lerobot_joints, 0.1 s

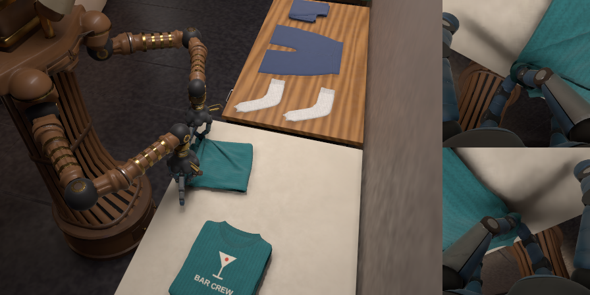R joints 47 84 -90 111 84 -92 -130, 641 -192 853, 0 0 -100, -97 -23 0, 0, tips 0 -7 180, 115 0 177, 0 11 177, -115 0 177. L joints 38 87 -92 112 86 -90 -118, 616 98 854, 0 0 -100, 98 -20 0, 0, tips 0 8 180, 115 0 177, 0 -10 177, -116 0 177. Torso joints 193. Base. Camera 1063 -1156 2131, -18 67 -72, 97 26 0
{"right_j1.pos": 47.4, "right_j2.pos": 84.1, "right_j3.pos": -89.5, "right_j4.pos": 110.6, "right_j5.pos": 84.3, "right_j6.pos": -92.5, "right_j7.pos": -130.1, "right_grip.pos": 0, "right_thumb_x.pos": 0.0, "right_thumb_y.pos": -6.9, "right_thumb_z.pos": 179.8, "right_index_x.pos": 115.5, "right_index_y.pos": 0.1, "right_index_z.pos": 176.6, "right_middle_x.pos": -0.2, "right_middle_y.pos": 10.9, "right_middle_z.pos": 176.7, "right_ring_x.pos": -115.4, "right_ring_y.pos": 0.0, "right_ring_z.pos": 176.9, "left_j1.pos": 38.1, "left_j2.pos": 86.9, "left_j3.pos": -91.7, "left_j4.pos": 112.0, "left_j5.pos": 86.2, "left_j6.pos": -89.6, "left_j7.pos": -117.8, "left_grip.pos": 0, "left_thumb_x.pos": 0.0, "left_thumb_y.pos": 8.4, "left_thumb_z.pos": 179.9, "left_index_x.pos": 115.1, "left_index_y.pos": 0.0, "left_index_z.pos": 176.9, "left_middle_x.pos": 0.5, "left_middle_y.pos": -10.5, "left_middle_z.pos": 177.2, "left_ring_x.pos": -115.9, "left_ring_y.pos": 0.1, "left_ring_z.pos": 177.2, "t1.pos": 192.6, "forward.pos": 0.0, "left.pos": 0.0, "turn_left.pos": 0.0}

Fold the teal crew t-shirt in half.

{"right_j1.pos": 46.8, "right_j2.pos": 83.4, "right_j3.pos": -90.2, "right_j4.pos": 110.7, "right_j5.pos": 83.4, "right_j6.pos": -92.1, "right_j7.pos": -129.3, "right_grip.pos": 0, "right_thumb_x.pos": 0.0, "right_thumb_y.pos": 21.1, "right_thumb_z.pos": 159.8, "right_index_x.pos": 115.1, "right_index_y.pos": 0.0, "right_index_z.pos": 176.8, "right_middle_x.pos": -0.1, "right_middle_y.pos": -23.1, "right_middle_z.pos": 151.0, "right_ring_x.pos": -115.0, "right_ring_y.pos": 0.0, "right_ring_z.pos": 177.0, "left_j1.pos": 37.2, "left_j2.pos": 86.1, "left_j3.pos": -92.5, "left_j4.pos": 111.9, "left_j5.pos": 85.2, "left_j6.pos": -89.2, "left_j7.pos": -117.0, "left_grip.pos": 0, "left_thumb_x.pos": 0.0, "left_thumb_y.pos": -20.6, "left_thumb_z.pos": 159.3, "left_index_x.pos": 115.1, "left_index_y.pos": 0.0, "left_index_z.pos": 176.8, "left_middle_x.pos": 0.5, "left_middle_y.pos": 24.3, "left_middle_z.pos": 150.9, "left_ring_x.pos": -115.6, "left_ring_y.pos": 0.0, "left_ring_z.pos": 177.4, "t1.pos": 192.7, "forward.pos": -0.1, "left.pos": 0.0, "turn_left.pos": 0.0}
